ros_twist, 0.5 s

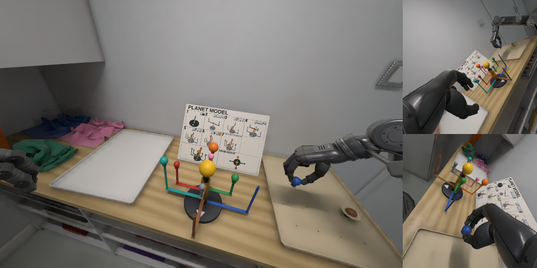R 305 -444 952, 0 -1 -100, 77 64 0, 17, tips 15 30 124, 24 62 125, 6 63 126, -10 43 56, -22 41 50. L 374 168 1078, 16 -39 -91, -33 84 -42, 42, tips 15 -18 124, 24 -75 125, 6 -75 125, -10 -40 66, -22 -39 59. Base. Head -23 23. Camera 169 -37 1274, 77 -36 -53, -38 -92 7

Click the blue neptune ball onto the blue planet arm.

right_twist: {linear: {x: 0.051, y: 0.198, z: 0.077}, angular: {x: 0.00, y: -0.01, z: 0.14}}
right_gripper: {position: 0.002}
right_thumb: {thumb_x: 0.002, thumb_y: 0.002, thumb_z: -0.002}
right_index: {index_x: 0.000, index_y: -0.002, index_z: -0.002}
right_middle: {middle_x: 0.001, middle_y: -0.002, middle_z: 0.000}
right_ring: {ring_x: 0.000, ring_y: 0.000, ring_z: 0.000}
right_little: {little_x: 0.000, little_y: 0.000, little_z: 0.000}
left_twist: {linear: {x: 0.001, y: 0.001, z: 0.000}, angular: {x: 0.00, y: 0.00, z: 0.00}}
left_gripper: {position: 0.042}
left_thumb: {thumb_x: 0.000, thumb_y: 0.000, thumb_z: 0.000}
left_index: {index_x: 0.000, index_y: 0.000, index_z: 0.000}
left_middle: {middle_x: 0.000, middle_y: 0.000, middle_z: 0.000}
left_ring: {ring_x: 0.000, ring_y: 0.000, ring_z: 0.000}
left_little: {little_x: 0.000, little_y: 0.000, little_z: 0.000}
cmd_vel: {linear: {x: 0.000, y: 0.000}, angular: {z: 0.000}}
head: {pan: 0.00, tilt: 0.00}
